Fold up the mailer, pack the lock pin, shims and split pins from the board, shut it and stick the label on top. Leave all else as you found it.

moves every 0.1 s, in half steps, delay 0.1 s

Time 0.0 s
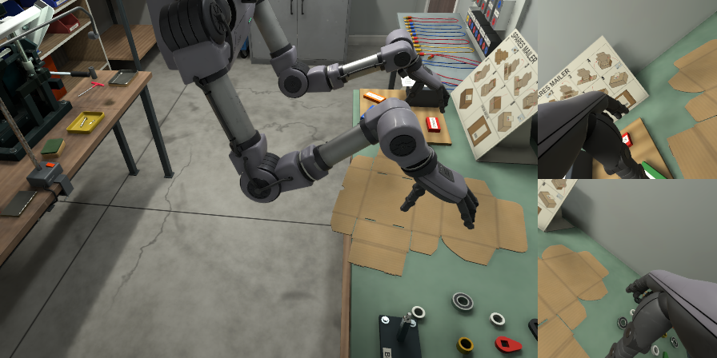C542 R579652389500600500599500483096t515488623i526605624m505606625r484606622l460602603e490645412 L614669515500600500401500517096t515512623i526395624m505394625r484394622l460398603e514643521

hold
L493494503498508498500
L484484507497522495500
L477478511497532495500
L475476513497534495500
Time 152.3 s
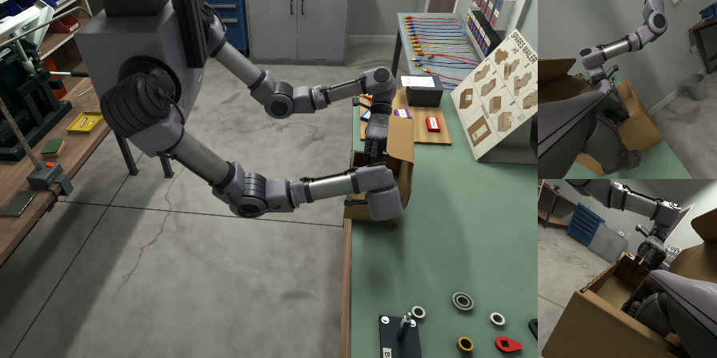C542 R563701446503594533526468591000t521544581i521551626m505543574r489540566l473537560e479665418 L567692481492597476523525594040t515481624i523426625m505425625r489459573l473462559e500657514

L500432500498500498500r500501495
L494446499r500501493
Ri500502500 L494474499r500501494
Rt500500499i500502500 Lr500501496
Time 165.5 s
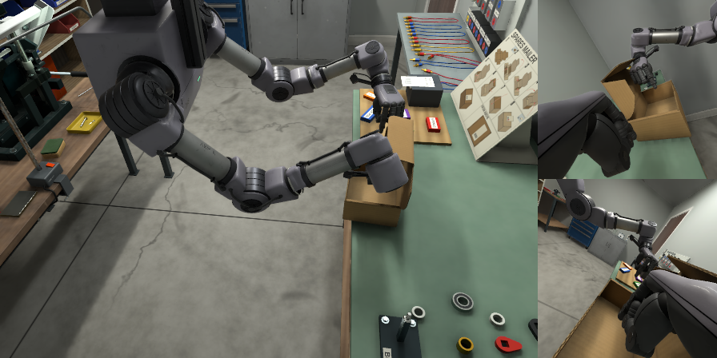C542 R561679446502595532527469591000t522545581i521548625m505543576r489540566l473537560e481663421 L580677499495591458477540589000t522455581i520453625m505456574r489460566l473462560e501654536

Rt528542496i508580470m500597527r494577546l492543543
Rt514540486i505549472m500594492r492597515l484578521 Li500499500
Rt502526486r493572486l484574494
Rt493513492i500503496m500511492r497529483l493534487
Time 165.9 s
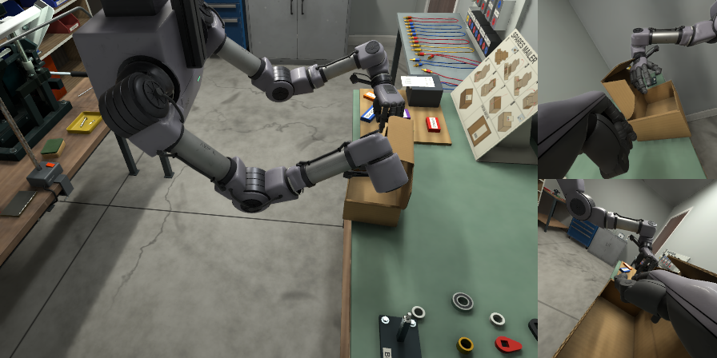C542 R561679446501595532527469591030t560591583i529636605m505635617r483611619l465581605e481663421 L580677499495591458477540589000t521456580i520454624m505456574r489460566l473462560e501654536

Rt497502501i500499501m500491507r499508492l498508493 Li500502500
Rt498492510i499490509m500448521r502478513l502492506
Rt493485515i497478517m500405497r507423512l508461514 Li500501500
Rt483480515i498480514m500410454r508401473l515426493 Li500499501
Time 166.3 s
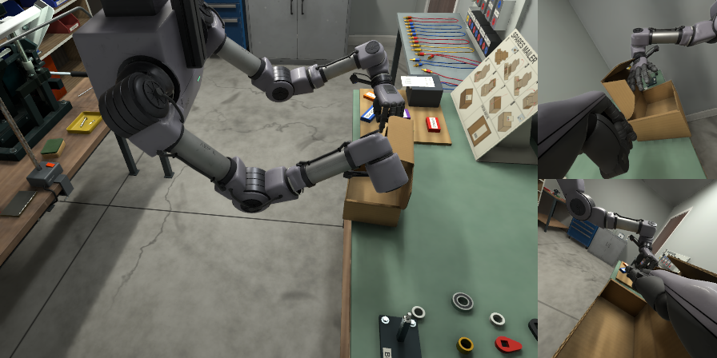C542 R561679446502595532527469591018t555601579i529636604m505630620r481634607l457615592e481663421 L580677499495591458477540589000t521456580i520454624m505456574r489460566l473462560e501654536

Rt482484509i498482510m500449443r505431440l513433460
Rt486490504l506465452
Rt493495502m500499489
Rt497498499i500498501m500500494r500501494
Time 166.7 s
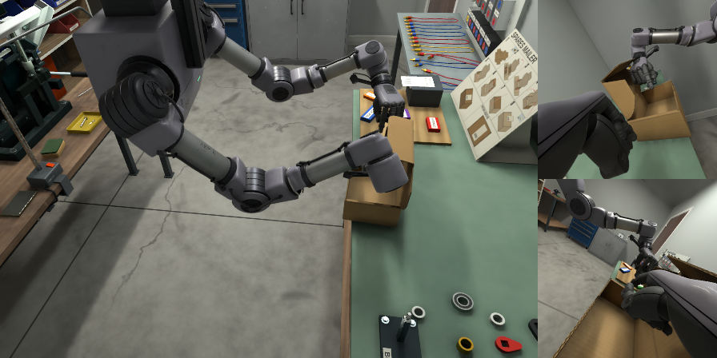C542 R561679446502595532527469591000t534580594i527611620m505539570r489537562l473536559e481663421 L580677499495591458477540589000t521456580i520454624m505456574r489460566l473462560e501654536

R497500493500502500500m500501495r500501498l500501497 L497500495500502498500
R486506458503514505500t500499500 L479500473501508488500
R474512419509526508500 L458500448503518476500
R472518394510530510500 L441504432502522470500
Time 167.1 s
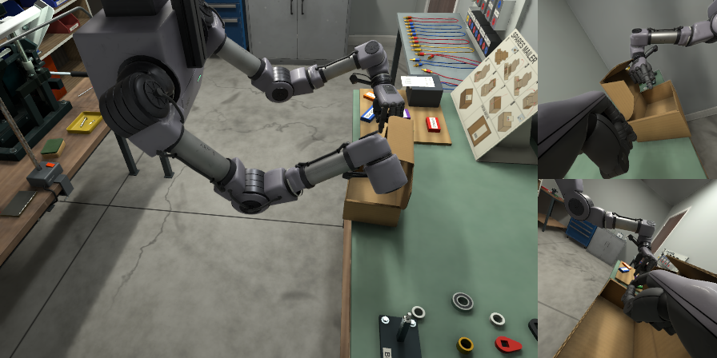C542 R560679444502595532530468590000t533579593i526610621m505540564r489538559l473536554e480664418 L579677498497591458481540589000t521456580i520454624m505456574r489460566l473462560e500656535

R480520393510528508500 L441502430502524470500
R495522399510526508500 L446500435502524470500
R505522401510522508500 L448500436502524470500
R515524401508520510500 L450502430502524470500
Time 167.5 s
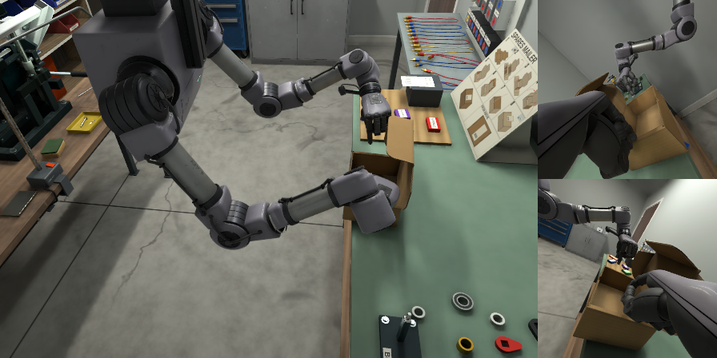C542 R556683423503592539550465579000t533578594i526610621m505540564r489538559l473537554e469670397 L568677484510591460505540592000t521456580i520454624m505456574r489460566l473462560e490664526

R525522403508522510500 L454506427504524472500
R540512410508524510500 L470518430503520476500
R551502425508524510500 L486532440503514484500
R552478468508522512500 L502556451
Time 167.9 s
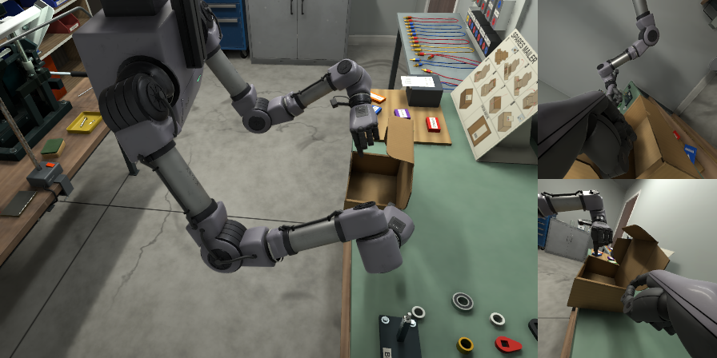C542 R562687401503589545565465567000t533578594i526610621m505540564r489538559l473537554e471664378 L559680468523588459528534590000t521456580i520454624m505456574r489460566l473462560e482669508

R545460508506520509500 L512572462502502502500
R528466520503512507500 L514578474503502513500
R508488510502504502500 L512570482504500519500
L507554487504500519500
